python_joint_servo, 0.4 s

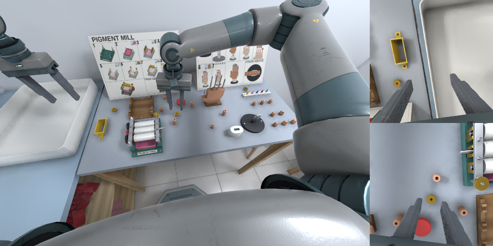R joints 103 23 -102 111 -82 79 -78, 527 -48 64, 0 0 -100, 27 96 0, 40. L joints 111 60 -102 101 -79 93 -141, 582 399 147, 1 0 -100, 2 100 0, 80. Torso joints 605. Camera 126 -12 499, 56 -11 -82, -19 -98 0
right.servo_j([1.791, 0.403, -1.783, 1.945, -1.431, 1.383, -1.365])
right.gripper.move(0.040)
left.servo_j([1.930, 1.041, -1.779, 1.764, -1.379, 1.630, -2.452])
left.gripper.move(0.080)
torso.move(0.605)

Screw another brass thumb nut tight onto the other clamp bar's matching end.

right.servo_j([1.759, 0.400, -1.795, 1.945, -1.467, 1.370, -1.462])
